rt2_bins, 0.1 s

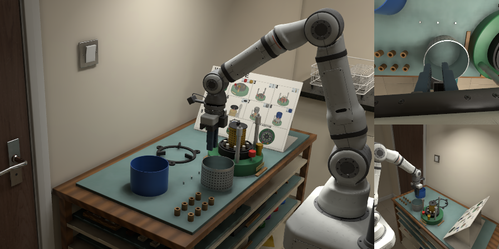R 496 66 165, 0 -1 -100, 11 -99 1, 19. Base. Camera -226 1359 815, 50 -79 -36, -83 -55 5

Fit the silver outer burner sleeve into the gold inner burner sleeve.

0 123 134 120 128 128 128 212 128 128 128
